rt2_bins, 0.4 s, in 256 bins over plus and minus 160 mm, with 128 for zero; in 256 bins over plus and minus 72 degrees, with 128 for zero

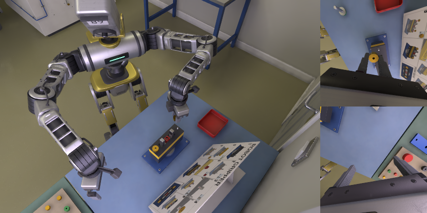R 590 -244 193, 0 0 -100, 90 -44 0, 110. L 470 130 189, 0 0 -100, 99 -10 0, 27. Base. Camera 887 -154 965, -52 26 -81, 44 90 0

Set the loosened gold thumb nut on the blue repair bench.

0 128 128 128 128 128 128 0 60 121 130 128 128 43 223 128 128 128
